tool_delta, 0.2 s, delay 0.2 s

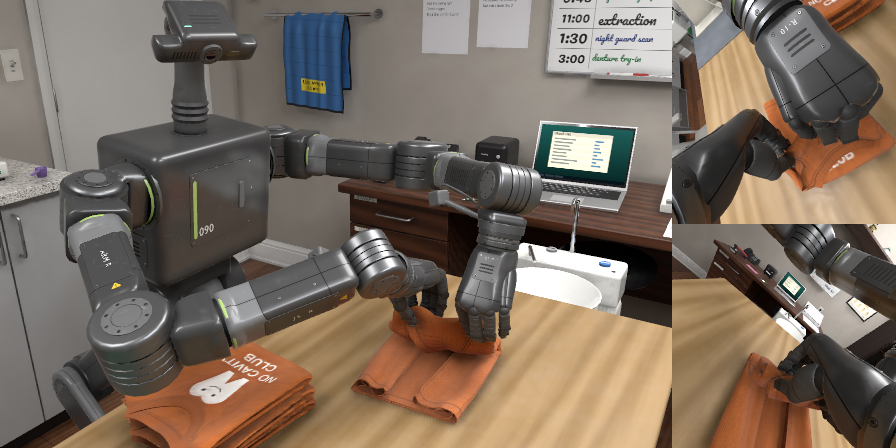R 117 469 869, 19 95 26, 48 -32 81, 2, tips 14 35 124, 20 52 126, 3 52 126, -13 49 122, -28 49 110. L 203 470 818, 12 94 31, 48 -33 81, 2, tips 15 -32 125, 21 -49 125, 3 -49 126, -12 -47 122, -28 -49 110. Base. Camera 543, -1 34 94, 100 2 0

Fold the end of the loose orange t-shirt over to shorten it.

R500498501499500499498t506539481i499478490m502487493r501498499l500501500 L500499501499500500498t505459481i497522489m502512493r500499500l500500500 B500500500
